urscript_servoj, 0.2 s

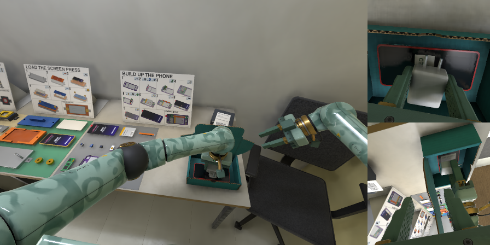R joints 48 46 -41 76 132 -98 -47, 506 -253 194, 0 71 -70, -100 0 0, 44. L joints 57 -7 -79 59 82 -101 88, 433 -74 53, 0 0 -100, 15 99 0, 45. Torso joints 410. Base. Camera 123 10 648, 69 9 -72, 13 -99 0
servoj([0.8351, 0.8078, -0.7131, 1.3302, 2.2956, -1.7028, -0.8153]) # right
rq_move(153) # right
servoj([0.9926, -0.1278, -1.3723, 1.0348, 1.4305, -1.7704, 1.5369]) # left
rq_move(150) # left
set_torso([0.410])
set_base([0.000, 0.000, 0.0000])

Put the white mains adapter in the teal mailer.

servoj([0.9692, -0.1429, -1.3808, 0.9804, 1.3803, -1.7049, 1.4847]) # left
rq_move(163) # left
set_base([0.000, 0.000, 0.0002])
